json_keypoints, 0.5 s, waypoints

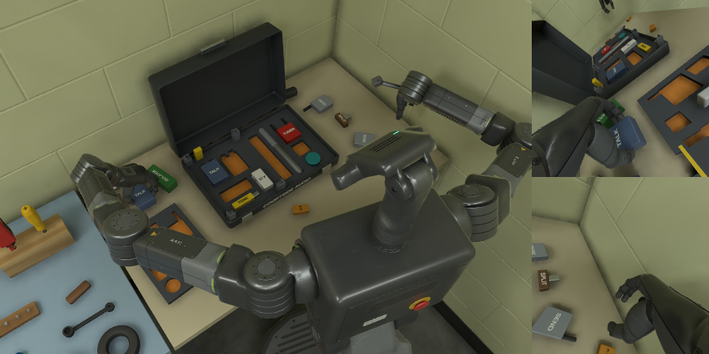R 503 -397 144, -1 -1 -100, 77 -64 0, 44, tips 15 17 124, 24 76 125, 7 76 125, -10 40 66, -21 39 59. L 535 420 50, 0 0 -100, -28 96 0, 51, tips 15 -11 124, 23 -77 125, 6 -77 125, -10 -40 59, -21 -40 54. Base. Camera -319 355 1268, 53 -20 -82, -35 -94 0
{"right": {"points": [503.4, -396.7, 263.7, 478.0, -376.8, 143.8, 527.0, -417.9, 143.6], "thumb": [15.1, 17.4, 124.4], "index": [23.6, 76.1, 125.3], "middle": [6.6, 76.4, 125.1], "ring": [-9.7, 39.9, 65.8], "little": [-21.1, 39.2, 59.2]}, "left": {"points": [534.9, 420.5, 170.3, 524.9, 454.1, 50.2, 544.8, 386.3, 50.4], "thumb": [15.1, -11.3, 124.5], "index": [23.2, -77.0, 125.1], "middle": [6.4, -77.0, 125.2], "ring": [-9.5, -40.0, 59.3], "little": [-21.1, -39.7, 53.9]}, "base": [0.0, 0.0, 0.000]}

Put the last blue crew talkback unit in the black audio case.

{"right": {"points": [502.8, -397.4, 263.8, 477.7, -377.5, 143.9, 526.2, -418.3, 143.7], "thumb": [15.3, 17.4, 124.5], "middle": [6.6, 76.5, 125.4], "ring": [-9.8, 39.8, 65.5], "little": [-20.9, 39.1, 59.3]}, "left": {"points": [544.4, 293.0, 238.3, 536.5, 319.9, 118.3, 551.7, 265.8, 118.4], "thumb": [16.1, -33.0, 121.4], "index": [22.2, -66.9, 124.0], "middle": [6.1, -65.6, 122.1], "ring": [-10.0, -41.4, 56.5], "little": [-21.1, -40.6, 52.3]}}
